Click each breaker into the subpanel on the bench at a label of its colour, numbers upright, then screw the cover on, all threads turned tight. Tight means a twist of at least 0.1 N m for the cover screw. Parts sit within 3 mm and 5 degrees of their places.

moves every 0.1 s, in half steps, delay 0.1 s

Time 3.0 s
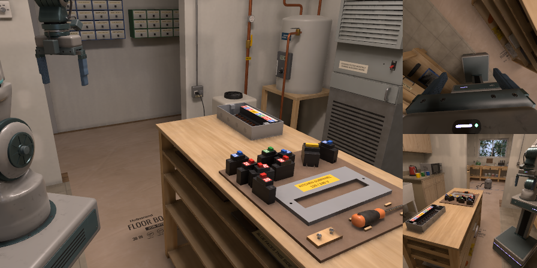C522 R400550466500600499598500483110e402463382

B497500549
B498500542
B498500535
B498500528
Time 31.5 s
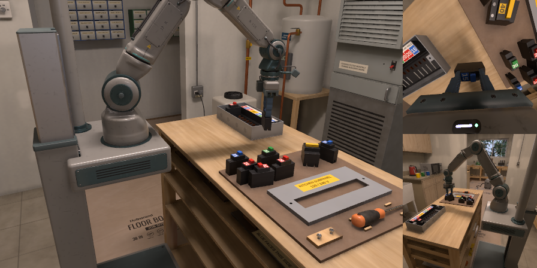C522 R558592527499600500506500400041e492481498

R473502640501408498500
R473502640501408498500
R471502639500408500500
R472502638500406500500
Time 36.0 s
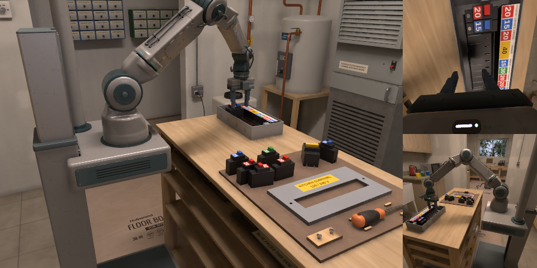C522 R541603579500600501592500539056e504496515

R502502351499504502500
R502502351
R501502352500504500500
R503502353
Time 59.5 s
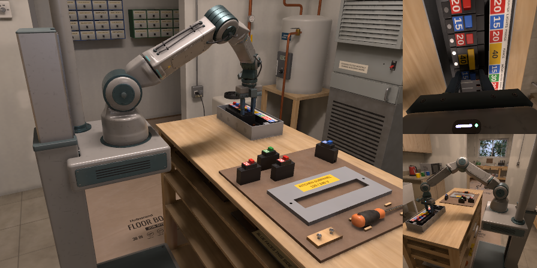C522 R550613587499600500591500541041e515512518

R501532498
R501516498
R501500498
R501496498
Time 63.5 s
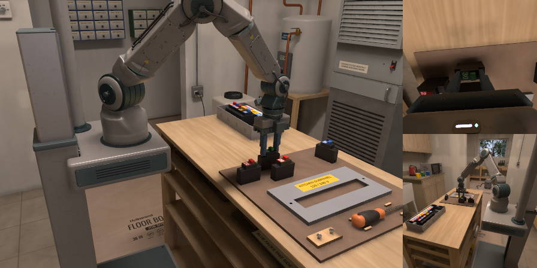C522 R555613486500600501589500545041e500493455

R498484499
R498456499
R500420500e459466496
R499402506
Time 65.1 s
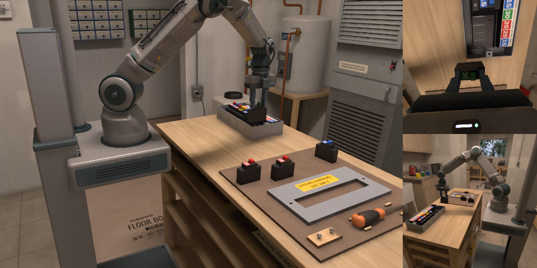C522 R554592549499600500591501542041e505491486

R500502630
R500500621
R500500596
R500500566502502501500
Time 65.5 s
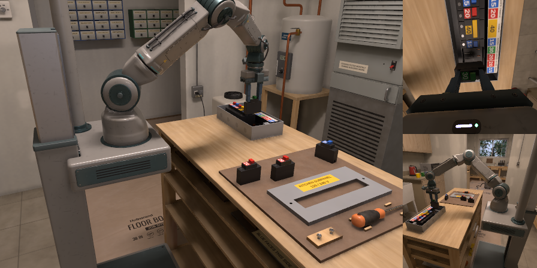C522 R553593574500600500591500542041e510499503

R501500532
hold
R500498500
hold
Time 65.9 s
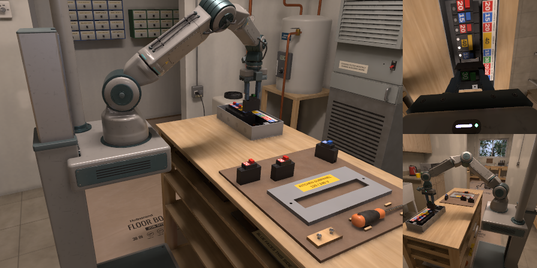C522 R553593580499600500591501541041e511502510

hold
hold
R501526498
R503552499
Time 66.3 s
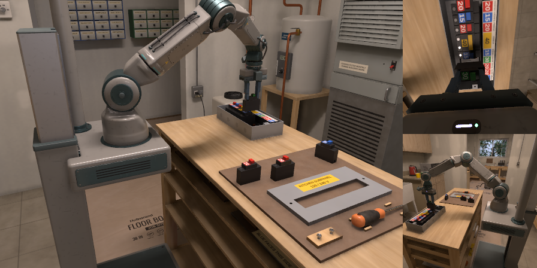C522 R553593581499600501591500541041e511502510

R501568503
R500564504
R495556504
R498546504e514524508
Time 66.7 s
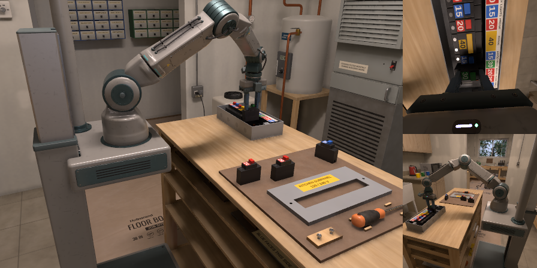C522 R553606581499600501591501541041e514507512

R499538502e511522504
R500534500e511520506
R500532500e508516507
R500532500e508516507
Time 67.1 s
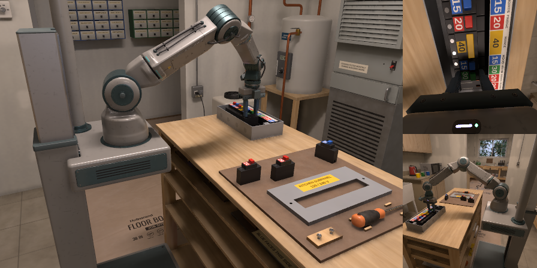C522 R553613581499600500591500541041e516511513

R500536500e507516504
R500532500e506512501
R501516498500500500500e503504499
R501500498
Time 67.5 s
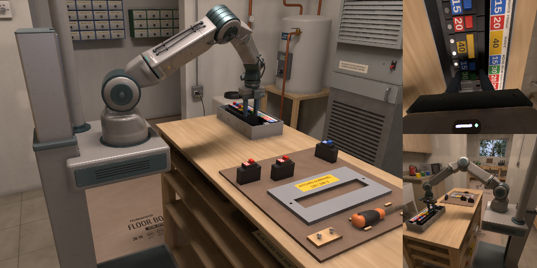C522 R553613581499600500591500541041e516512514

R501496498
hold
hold
R500498500500500500515
R500500500
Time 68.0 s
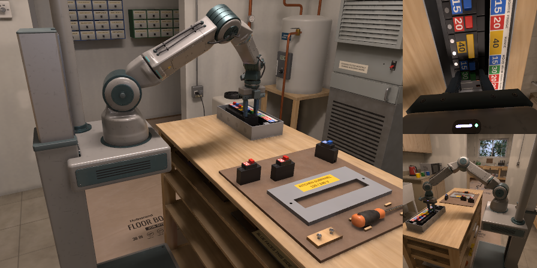C522 R553613581499600500591500541041e516511513

R499502502
R499498502
R500472500
R498448487
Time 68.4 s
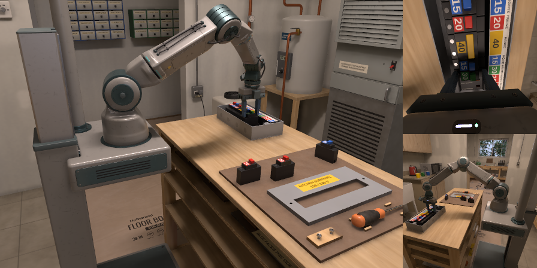C522 R553613582499600500591500541056e516511513

R491448450
R485468407
R481486376500498500500
R478496362
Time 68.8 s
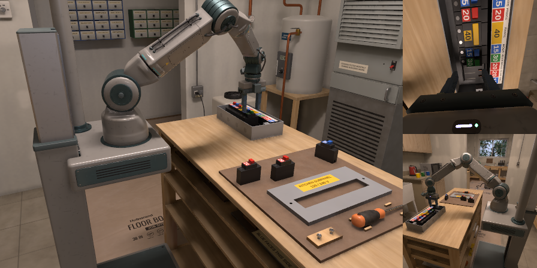C522 R551604569500600501591500541056e511499501

R476502357e468452405
R476502357499498502500e466458408
R478502358e461462413
R477502359e456466419
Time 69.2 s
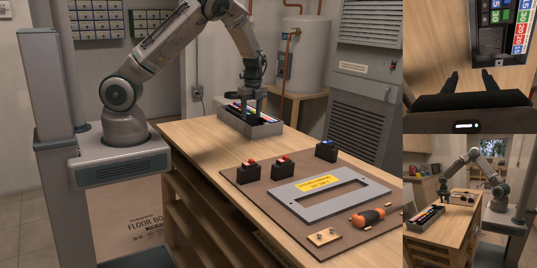C522 R548604544500600501591500542056e506492486

R475504359498498499500e454470422
R476502357
R478502358
R478502358499498502500
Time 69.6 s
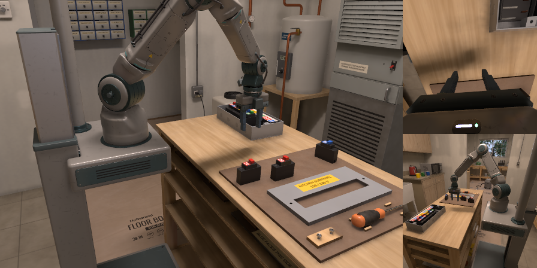C522 R543604515500600501590500544056e497485470

R475504359
R477502359
R478502362499498502500
R478502369
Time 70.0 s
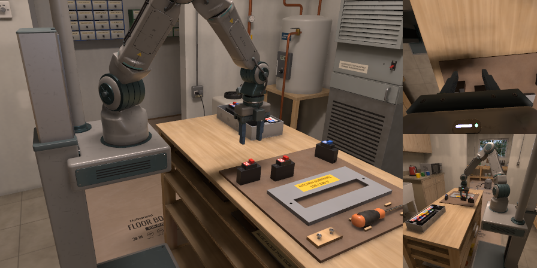C522 R539604486500600501590500545056e486482456

R483502395
R488500427498500499500
R495500463
R498500487
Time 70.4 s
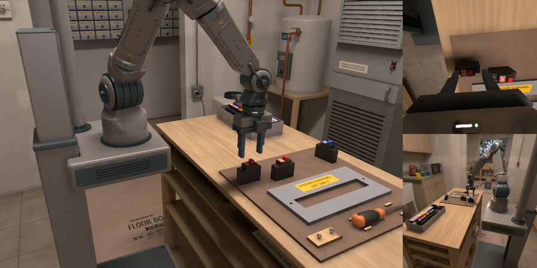C522 R536605464499600501589500545056e478482446

hold
hold
R501522503
R501544503
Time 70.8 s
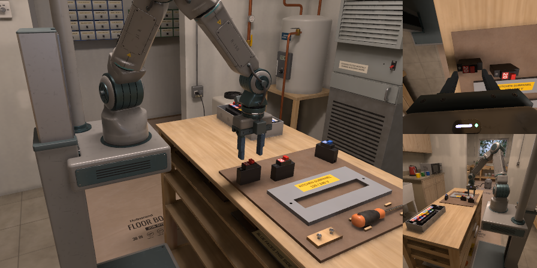C522 R536605463500600500589500545056e478482446

R501550503
R500538500500500500460e525522488
R500522500500500500460
R500508500500500500460
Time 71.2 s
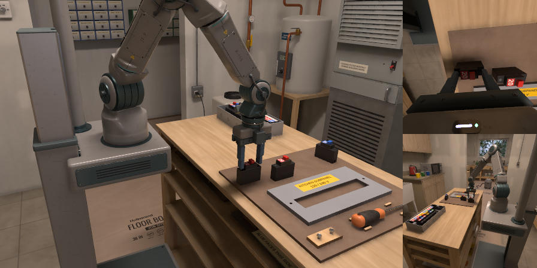C522 R536613463499600500589500545054e484486444

R502504501500500500490
R500500500500500500490
R500478500500500500490
R500448500
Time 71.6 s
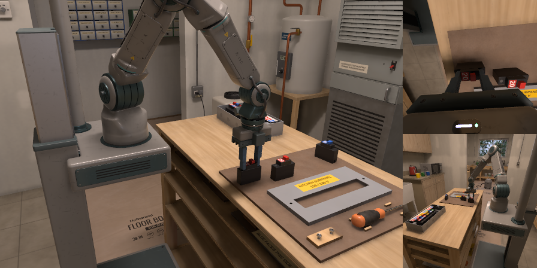C522 R536614463499600500589501545041e484486444

R500414500
R501400507
R509412537
R516438575500502500500
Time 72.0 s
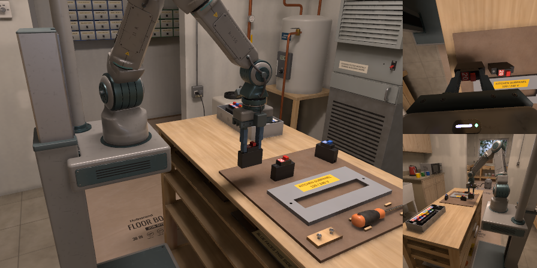C522 R536597464500600500589500545041e475479447

R522470610
R526490628
R528500636
R530502637503502499500e559518542
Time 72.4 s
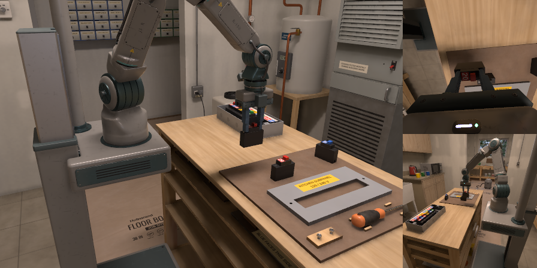C522 R540591486499600500590501545041e477476457

R528502636e561522543
R526502635e562524550
R527502638500502500500
R527502638
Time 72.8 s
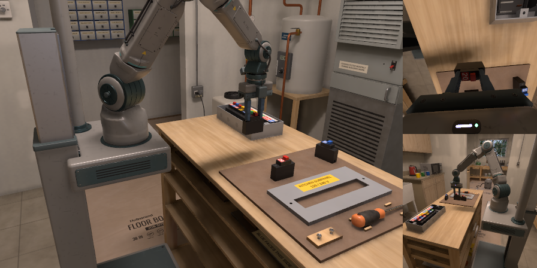C522 R545592514499600500590501544041e489480467

R528502636
R527502634501502498500
R526500635
R526500635
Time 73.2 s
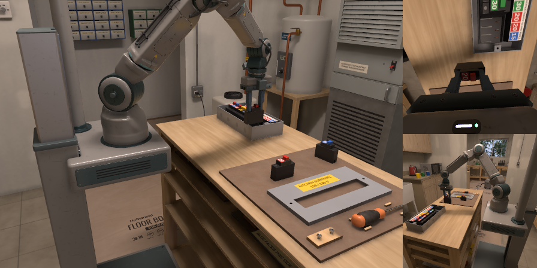C522 R551592545499600500591501542041e503489486

R525500633
R524502623503502499500
R520500597e530546562
R514500567
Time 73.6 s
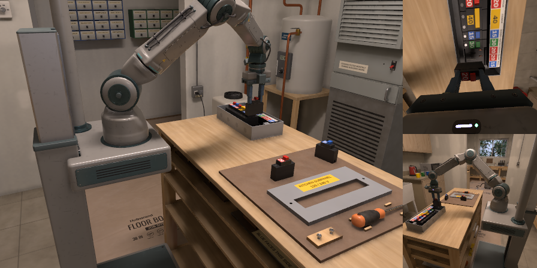C522 R555593568499600500591500541041e509497499

R507500533
R502498513500500500500
hold
hold
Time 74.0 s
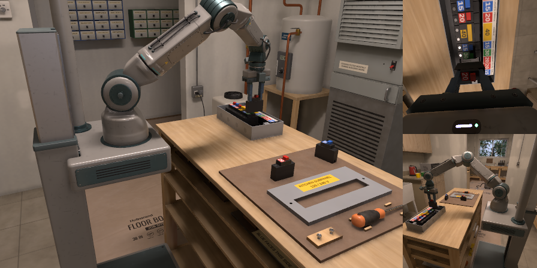C522 R556593575499600500591500541041e512502505

hold
hold
R500526500
R500552500
R500570500
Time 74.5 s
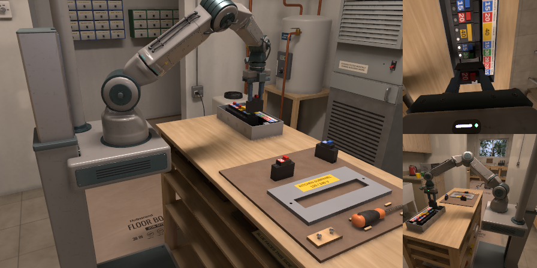C522 R556594575500600500591500541041e512502505

R501566503
R497558505
R497548505
R498538504
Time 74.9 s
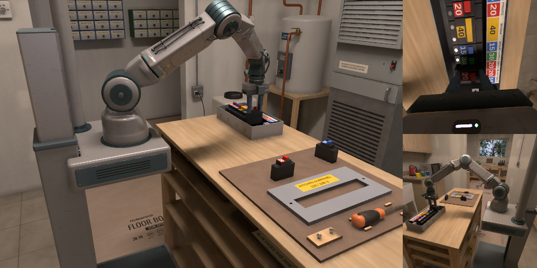C522 R556609575499600500591501541041e516509509

R500534500
R500532500
R500534500
R501536498
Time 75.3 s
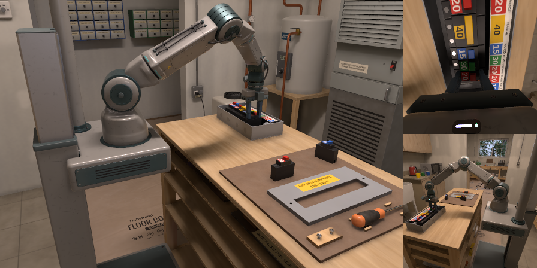C522 R555613576499600500591501541041e517511510

R501532498
R501516498
R501500498
R501496498
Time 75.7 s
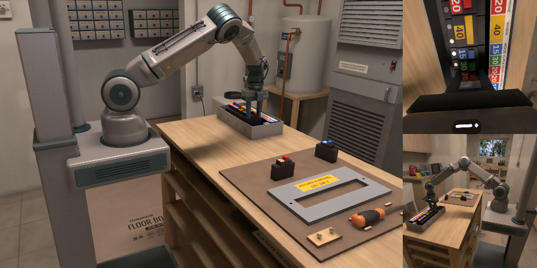C522 R555613576500600500591500541041e517511510

hold
hold
R500498500500500500515
R499500502
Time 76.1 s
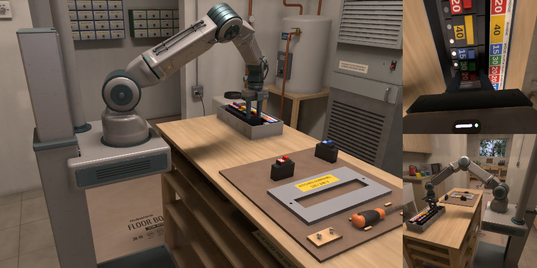C522 R555613576500600500591500541041e516510510

hold
R499496502
R501472498
R501448489e489476478
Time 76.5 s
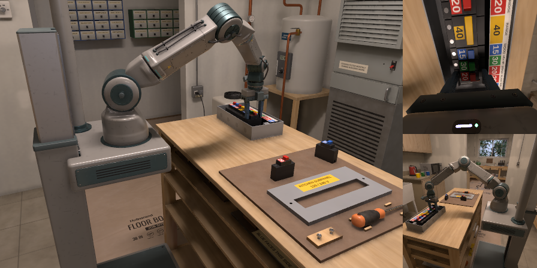C522 R555613576500600500591500541056e516510510

R502448451
R504464406500498500500
R508482372
R509496359500498500500
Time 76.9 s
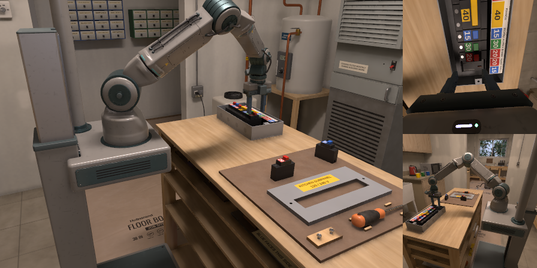C522 R557603560500600500591500542056e513501497

R507504353499498502500
R507504353499498502500e479476404
R507502353500498500500
R508502352
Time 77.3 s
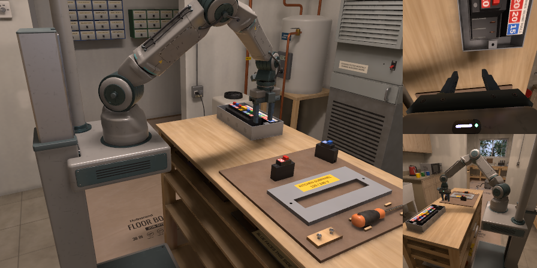C522 R559604530500600501590500543056e509495477

R507502353500498500500
R509502354499498502500
R509502354497498501500
R507502353497498501500
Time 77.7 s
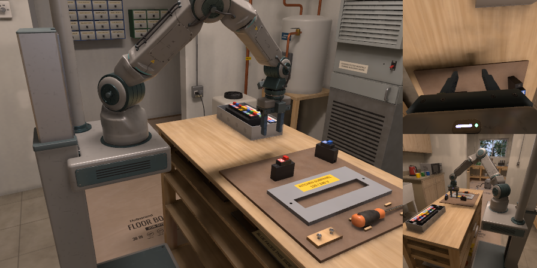C522 R561604504499600501590500544056e504493465

R507502358500498500500e469506424
R508502365500498500500e472512426
R505504391
R505502425
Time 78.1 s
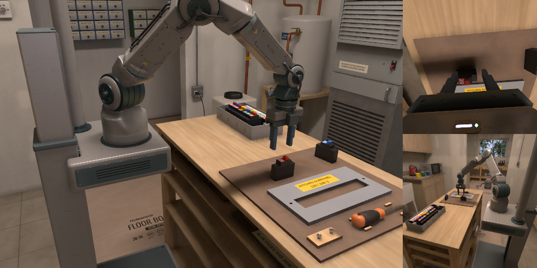C522 R563605476499600501589500546056e498494450

R502500462
hold
R500500500
hold
